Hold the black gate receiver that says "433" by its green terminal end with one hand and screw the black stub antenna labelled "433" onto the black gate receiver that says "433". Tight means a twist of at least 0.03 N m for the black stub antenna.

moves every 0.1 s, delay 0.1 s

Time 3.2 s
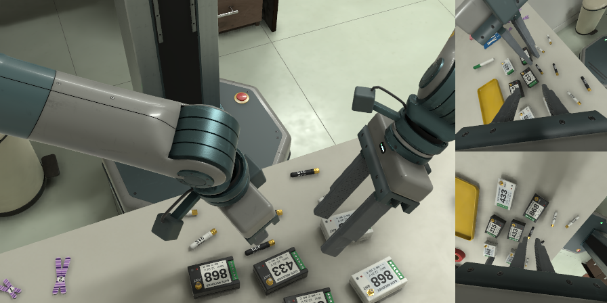C554 R507682344525596514449501586020e409594354 L529676340451584477479514597059e599597430

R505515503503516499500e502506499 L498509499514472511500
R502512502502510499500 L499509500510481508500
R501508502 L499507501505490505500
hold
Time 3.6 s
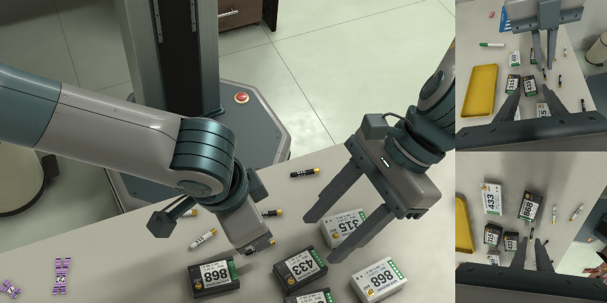C554 R507686344528595513459500591020e409595354 L529679340448582475458501591059e599598430

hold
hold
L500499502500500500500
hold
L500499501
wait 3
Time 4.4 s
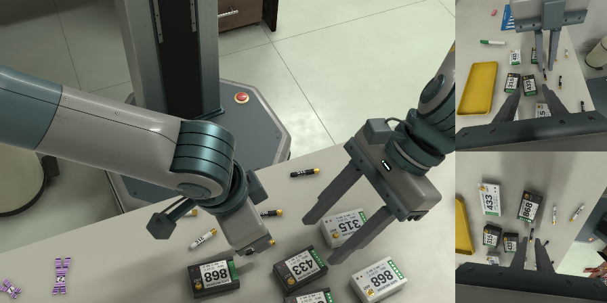C554 R507687344528595513459500591020e409596354 L529680340448582475457500590059e599599430

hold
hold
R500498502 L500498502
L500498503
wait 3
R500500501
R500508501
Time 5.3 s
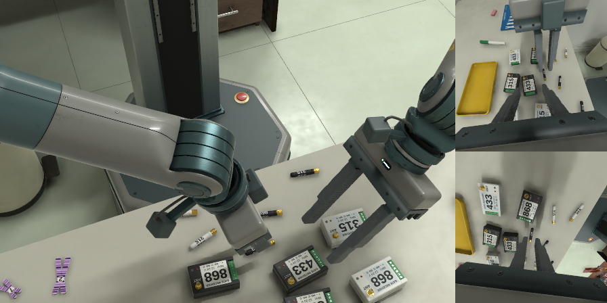C554 R507686345528595513459500591020e409596354 L529679340448582475457500590059e599598430

R500516502499500500500
R500520502
R500519501
R500514501
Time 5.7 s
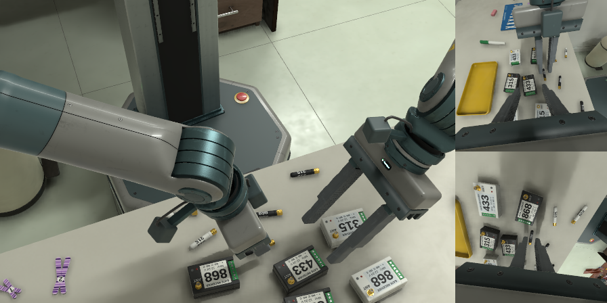C554 R507692345528595512459500591020e410599354 L529679340448582475457500590059e599598430

R500510501
hold
hold
hold
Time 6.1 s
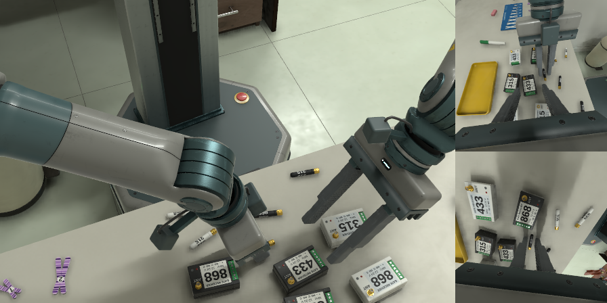C554 R507695345528595512459500591020e410600353 L529679340448582475457500590059e599598430

R500499501500501500480 L500498501500500500497
hold
hold
hold
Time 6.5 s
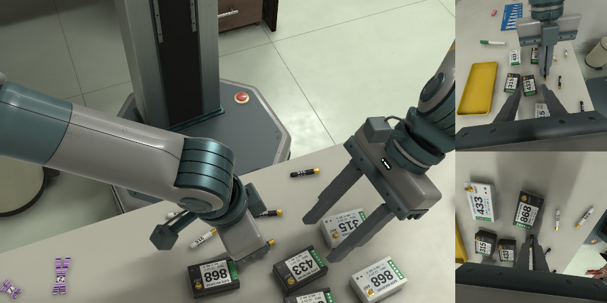C554 R507695345528595512460500591007e410600353 L529679340448582475457500590056e599598430

R500498501
R500490501499499500500
R500480501497497500500
R500472500493492501500
R501469499489487502500e505476502 L500499502
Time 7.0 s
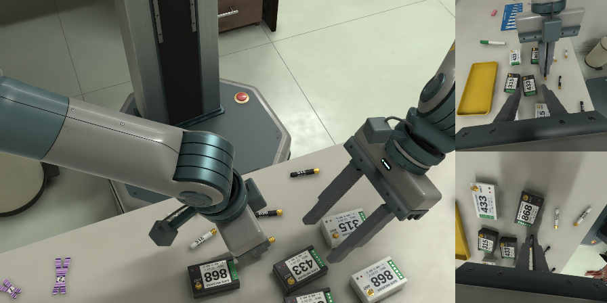C554 R507690344528596510456503590007e410597354 L529679340448582475457500590056e599598430

R501469497486484502500e508475502
R501469496485482503500e507474503
R501470495485482503500
R502472494485482503500
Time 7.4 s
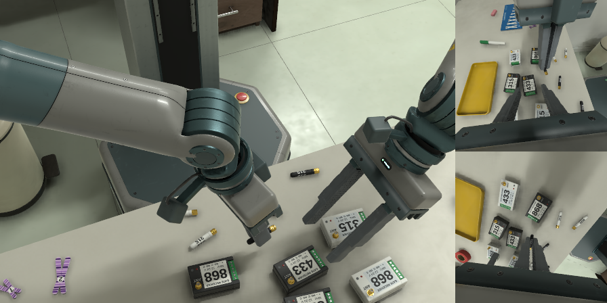C554 R508680343524597499439516578007e411588355 L529679340448582475457500590056e599598430

R502474494485483502500
R502475493485483502500
R502477492485483502500
R503477491485482502500
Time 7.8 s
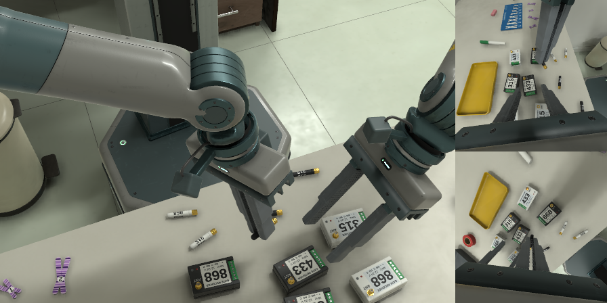C554 R508671340523596486424527559007e411582356 L529679340448582475457500590056e599598430

R503479491485482502500
R503480490485483502500
R503482490485483502500e502488503
R504483489485483503500e502488503
